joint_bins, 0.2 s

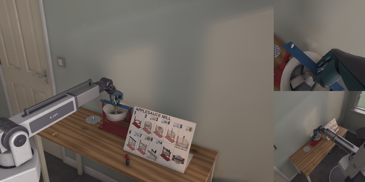R joints -20 93 160 3 -55 -9, 748 276 226, 2 -3 -100, 89 45 1, 25, tips 16 28 123, 21 67 123, 4 67 126, -9 32 79, -18 32 71. Torso joints 697. Base. Camera 26 -1021 995, 52 75 -41, 82 -57 1

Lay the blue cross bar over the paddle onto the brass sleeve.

128 128 128 128 128 128 27 126 113 134 128 131 129 128 130 129 128 128 128 128 128 128 128 128 128 128
